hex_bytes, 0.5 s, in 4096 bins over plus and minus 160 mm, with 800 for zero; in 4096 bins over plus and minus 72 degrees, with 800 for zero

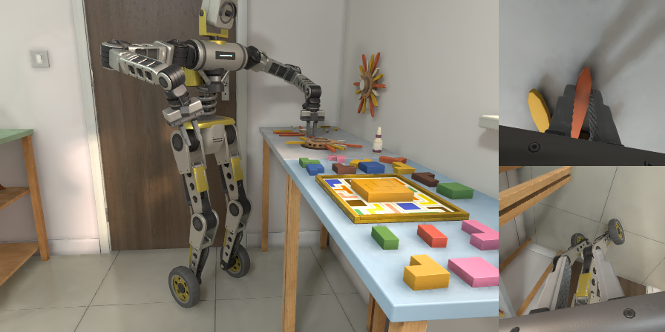R -180 203 1100, 21 92 34, -82 35 -45, 28. L 305 292 1702, -1 100 2, 100 1 6, 17. Base. Camera 1145, 0 26 97, 100 0 0

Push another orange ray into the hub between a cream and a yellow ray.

800800800800800800BF28AC7E881980A8457F7B488067FC7FC
